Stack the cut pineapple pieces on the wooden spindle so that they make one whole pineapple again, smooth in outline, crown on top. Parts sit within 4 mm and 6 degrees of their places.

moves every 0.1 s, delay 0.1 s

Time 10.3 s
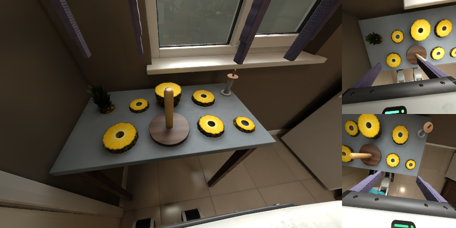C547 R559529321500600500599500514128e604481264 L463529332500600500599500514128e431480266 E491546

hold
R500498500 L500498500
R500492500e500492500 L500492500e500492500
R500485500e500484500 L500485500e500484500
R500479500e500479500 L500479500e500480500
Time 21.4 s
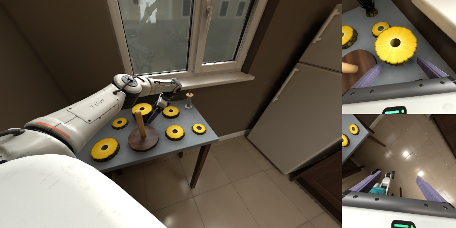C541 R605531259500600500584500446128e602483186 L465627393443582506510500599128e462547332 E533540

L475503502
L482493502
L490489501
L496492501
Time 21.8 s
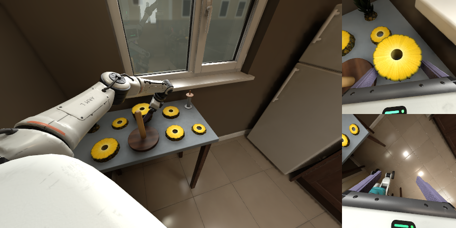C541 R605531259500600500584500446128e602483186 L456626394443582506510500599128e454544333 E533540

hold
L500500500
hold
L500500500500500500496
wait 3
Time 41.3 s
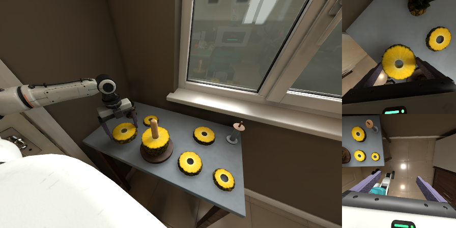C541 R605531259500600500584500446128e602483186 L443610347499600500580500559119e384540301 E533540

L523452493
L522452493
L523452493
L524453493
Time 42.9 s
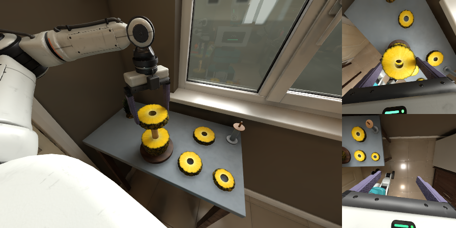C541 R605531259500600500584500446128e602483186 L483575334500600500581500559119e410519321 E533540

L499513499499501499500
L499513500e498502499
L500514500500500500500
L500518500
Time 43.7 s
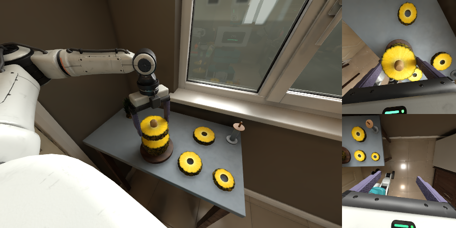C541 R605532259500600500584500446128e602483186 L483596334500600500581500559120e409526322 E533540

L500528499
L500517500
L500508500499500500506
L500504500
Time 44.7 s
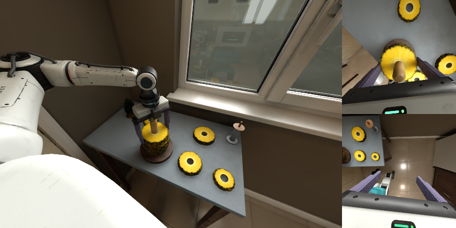C541 R605531259500600500584500446128e602483186 L483604334500600499581500559120e409529322 E533540

L500497500
hold
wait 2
L500500500500500500510
hold
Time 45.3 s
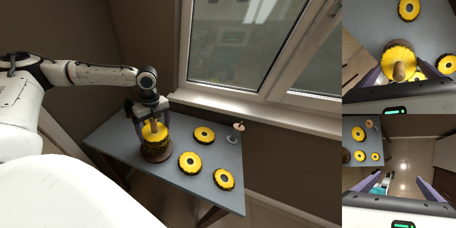C541 R605531259500600500584500446128e602483186 L483604334500600499581500559120e409529322 E533540

hold
hold
L500493500
L501480500e502491499
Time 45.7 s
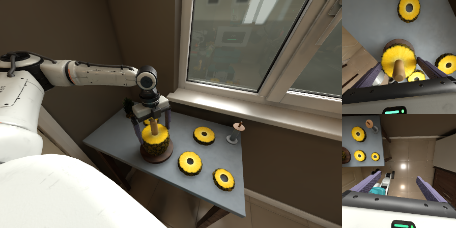C541 R605532259500600500584500446128e602483186 L483604334500600499581500559128e409528322 E533540

L506467501e506484500
L514459504
L521458507
L527461508
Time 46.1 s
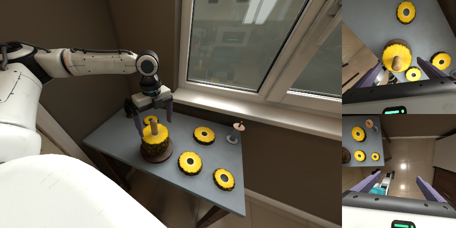C541 R605531259500600500584500446128e602483186 L486591335501600500581500559128e412523323 E533540

L534471510
L542487513501499500500
L544504514
L542518513500499500500e542499509
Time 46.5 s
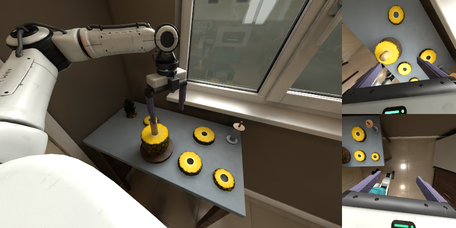C541 R605531259500600500584500446128e602483186 L503579340500600500580500560128e432516328 E533540

L540528512
L537533512
L535536511
L534537511501499499500
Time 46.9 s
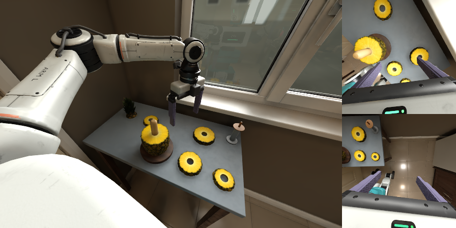C541 R605532259500600500584500446128e602483186 L520591345499600499580501560128e449520331 E533540

L534537511
L534537512
L534536511e539520496
L534536511e539520492
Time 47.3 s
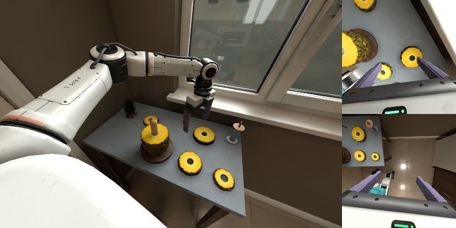C541 R605532259500600500584500446128e602483186 L534604349500600499579501561128e462527331 E533540

L531533511501499499500
L525527509
L516517506
L506508503
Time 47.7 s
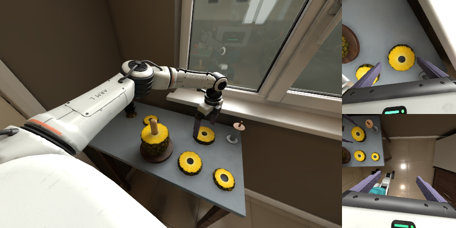C541 R605531259500600500584500446128e602483186 L548618353500600499579501562128e480537326 E533540

hold
hold
hold
hold
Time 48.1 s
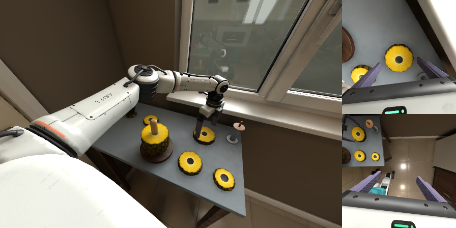C541 R605531259500600500584500446128e602483186 L549619353500600499579500562128e480537326 E533540

hold
L500501501
hold
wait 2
L500509500
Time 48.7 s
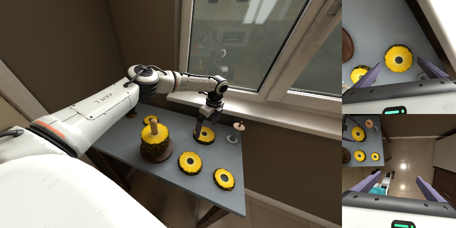C541 R605531259500600500584500446128e602483186 L549620354500600500579500562128e480537326 E533540

L499518500500500501500
L499519500
L500514500
L500512500
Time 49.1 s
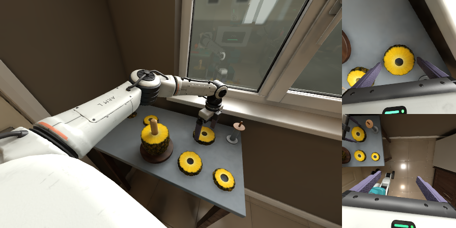C541 R605531259500600500584500446128e602483186 L549626354499600500579501562128e482542325 E533540

L500511500
L500507500
hold
hold
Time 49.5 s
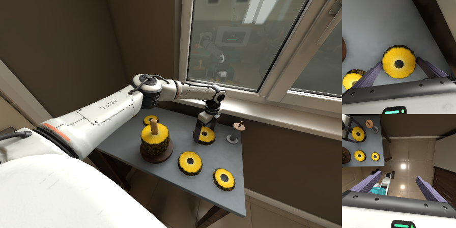C541 R605531259500600500584500446128e602483186 L549630354500600500579501562128e482544325 E533540

L500500500500500500495
hold
hold
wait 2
L500500500500500500495
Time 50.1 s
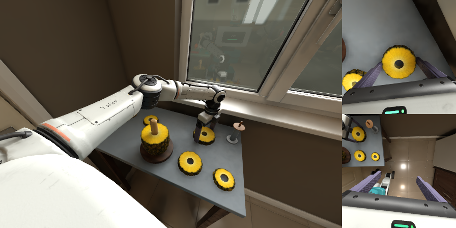C541 R605531259500600500584500446128e602483186 L549630354500600500579501562123e482544325 E533540

hold
L500500500500500500495
hold
L500500500500500500495
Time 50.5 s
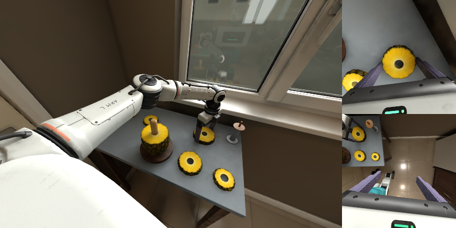C541 R605531259500600500584500446128e602483186 L549630354500600500579501562117e482544325 E533540

hold
L500500500500500500495
L500500500500500500505
L500500500500500500505
hold
L500500500500500500505
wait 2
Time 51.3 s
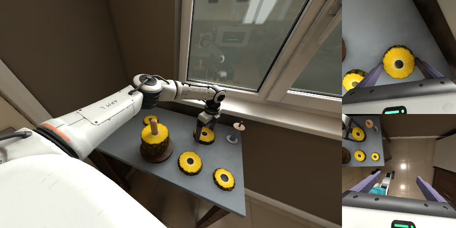C541 R605531259500600500584500446128e602483186 L549630354500600500579501562113e482544325 E533540

L498490500500500500505
L493478498
L484469495e476474510
L474465492
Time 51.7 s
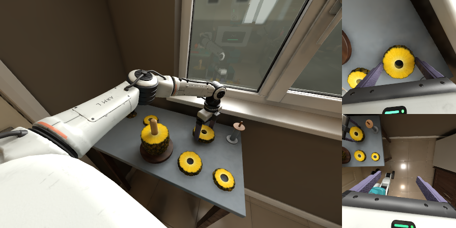C541 R605531259500600500584500446128e602483186 L545622353500600500579500562113e476538328 E533540

L468462490500500500500
L466460489
L465459489
L465460489e462476501
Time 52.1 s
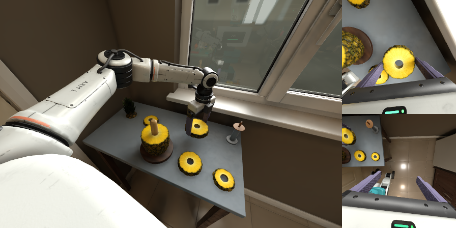C541 R605532259500600500584500446128e602483186 L531606348500600501579499562113e458527332 E533540

L465460489e464477498
L465460489e464480496
L466460489e465483494
L465461489e465484492
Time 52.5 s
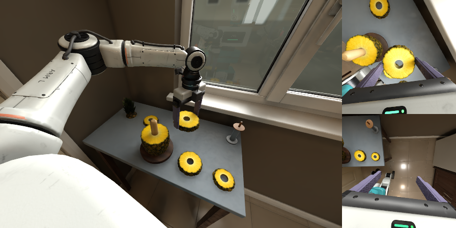C541 R605532259500600500584500446128e602483186 L516589344500600501579499562113e442517330 E533540

L462465488
L458471487
L453482485
L451492485
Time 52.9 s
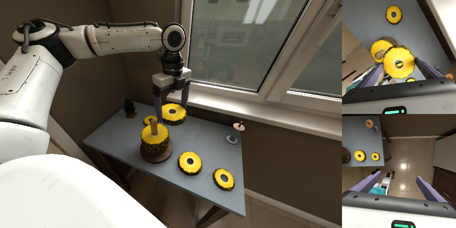C541 R605531259500600500584500446128e602483186 L497577338500600501579499562113e423515326 E533540

L457497487
L468499490
L483499494
hold
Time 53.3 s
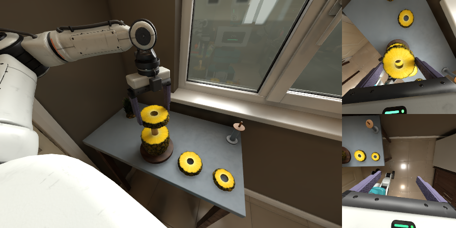C541 R605531259500600500584500446128e602483186 L483576334500600500579500562113e410519321 E533540

hold
L500500501
L499501500
L499507500
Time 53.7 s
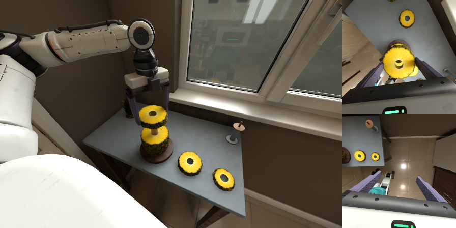C541 R605531259500600500584500446128e602483186 L483576334500600500579500562113e410519321 E533540

L500513499
L500515499
L500514500
L500517500
